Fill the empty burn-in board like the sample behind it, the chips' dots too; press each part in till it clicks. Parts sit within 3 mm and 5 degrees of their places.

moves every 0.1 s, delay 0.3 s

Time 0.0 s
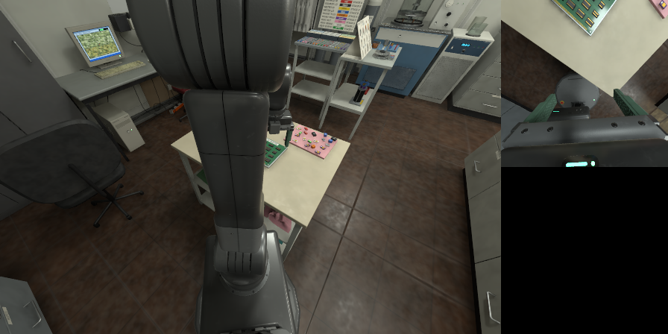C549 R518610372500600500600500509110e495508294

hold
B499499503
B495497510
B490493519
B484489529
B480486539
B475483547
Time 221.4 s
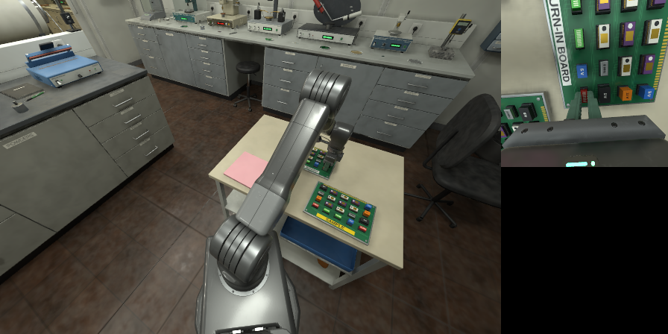C549 R598679405500600500553499585011e547556361

hold
R500508498
R500500498499500500510
R500499498499500500507
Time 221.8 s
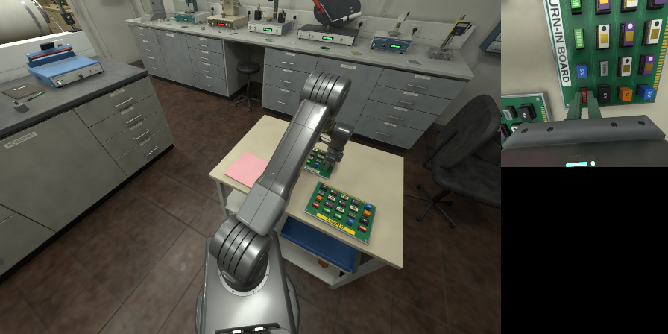C548 R599679405500600501553499585011e548557362

R500498498
hold
R499498499
hold
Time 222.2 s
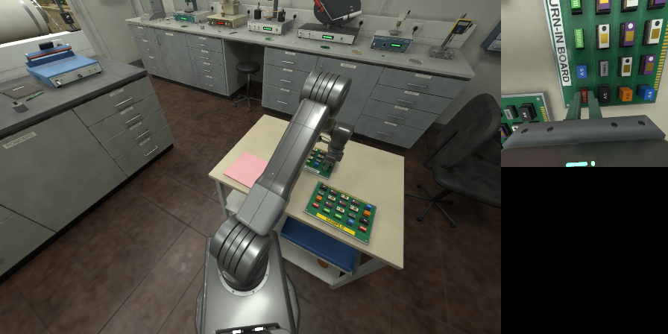C549 R598679404500600500553500585021e547556361

hold
hold
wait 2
R499493499
R499486500
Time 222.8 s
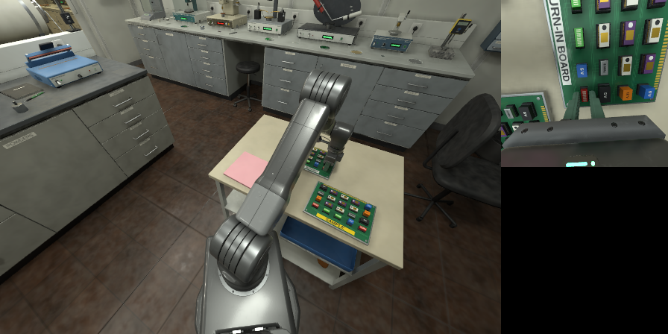C549 R598679404500600500553500585018e546556361

R498478501
R497473504500500500540
R492468514500500500540
R486466526500500500540
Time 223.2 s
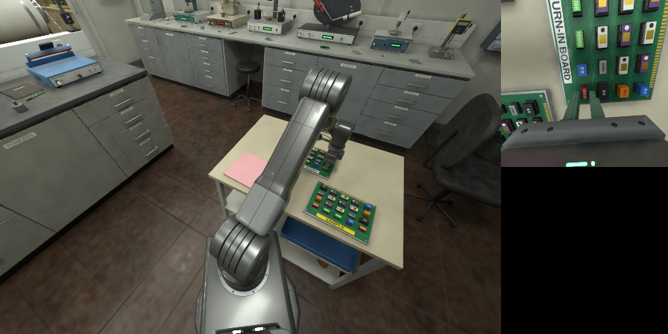C549 R598675404500600500553500585018e546554360

R480466535500500500540
R479470537500500500540
R481476534500500500540
R484481529501500500540
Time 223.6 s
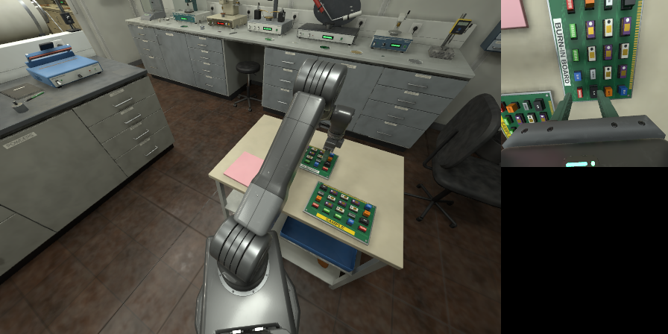C549 R594661413500600500553500585057e541549359

R488486521501500500540
R492491513500500500531
R495496506
R498498502
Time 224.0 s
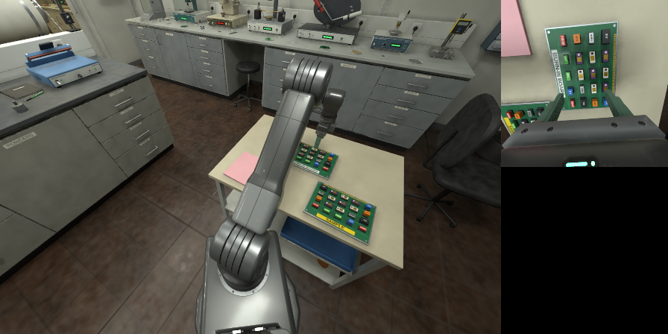C549 R586651427500600500553500585090e534549362

hold
hold
hold
hold
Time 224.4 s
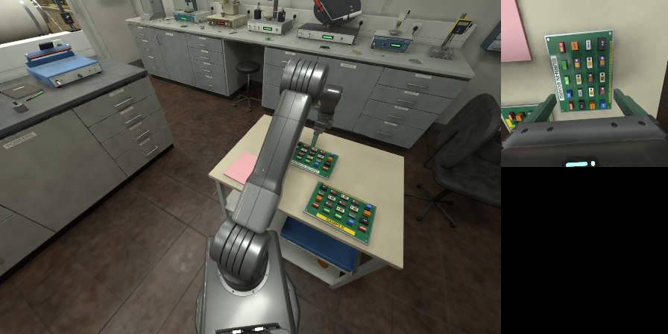C549 R585650430500600500553500585110e533550364

hold
hold
hold
hold
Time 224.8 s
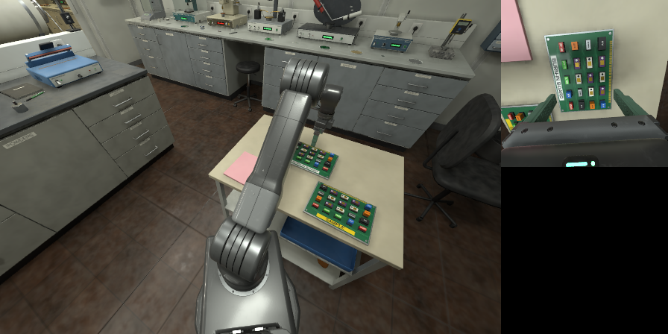C549 R585650429500600500553500585110e533550364

hold
hold
hold
hold
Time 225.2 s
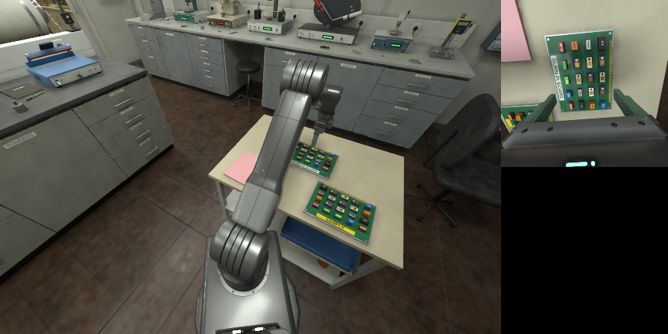C549 R585650429500600500553500585110e533550364

done
